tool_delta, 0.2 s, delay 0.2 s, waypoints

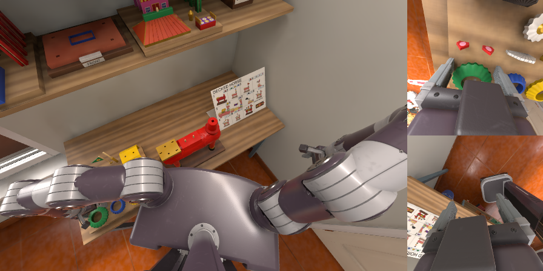R 441 649 182, 1 100 0, -20 1 -98, 94. L -581 931 29, -1 100 0, 86 0 51, 94. Base. Camera 973, 0 89 46, 100 0 0

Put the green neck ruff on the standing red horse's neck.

R501500500501500499500 L493500500501499499500 B500500500
